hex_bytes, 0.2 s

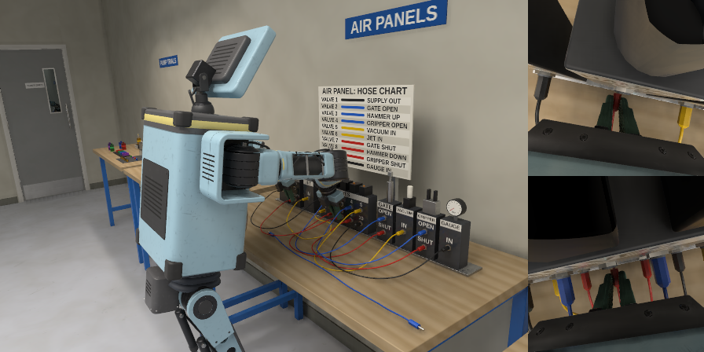R 271 567 1527, 30 94 19, 54 -1 -84, 12. L 100 567 1796, 31 93 20, 54 0 -84, 12. Base. Camera 1471, -1 24 97, 100 5 0

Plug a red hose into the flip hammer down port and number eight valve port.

831800818800800800FFF836800814800800800FFF800800800
